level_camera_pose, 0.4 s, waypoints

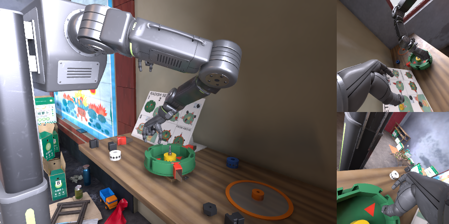R -61 291 775, 1 100 1, -96 1 28, 30, tips 13 10 104, 13 69 106, 6 37 62, -8 34 56, -18 33 50. L -115 7 1029, 0 100 0, -83 0 56, 33, tips 12 -7 104, 12 -70 105, 5 -36 62, -8 -34 55, -18 -33 50. Base. Camera 407, 0 21 98, 100 -2 0
R485573444501600501404501528030t500500500i500500500m500500500r500500500l500500500 L471502507500600500417500556033t500500500i500500500m500500500r500500500l500500500 B500500500

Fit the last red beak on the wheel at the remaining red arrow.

R463577474501600501430500571030m500500499r500500499l500500499 Li500501500m500500499
